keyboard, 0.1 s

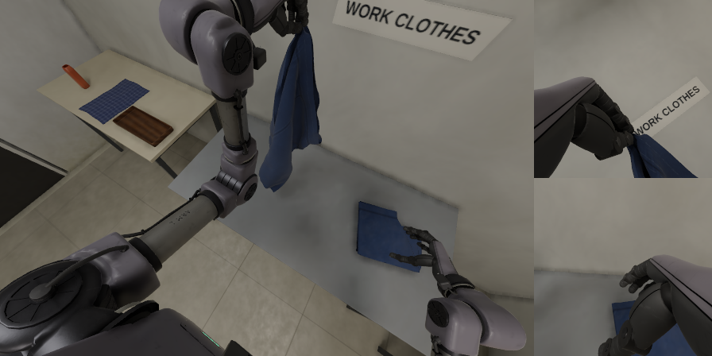R 425 592 70, -38 82 43, 69 -6 73, 84, tips 15 -3 124, 25 96 126, 5 97 125, -15 97 122, -38 92 108. L 66 174 436, 55 64 53, -47 77 -44, 0, tips 14 -38 123, 21 -50 126, 5 -49 125, -11 -47 122, -28 -49 109. Base. Head 31 63. Camera 935, 0 89 45, 100 0 0

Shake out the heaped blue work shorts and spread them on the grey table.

R> a3 r5 w6 i2 j2 L> d4 s5 e1
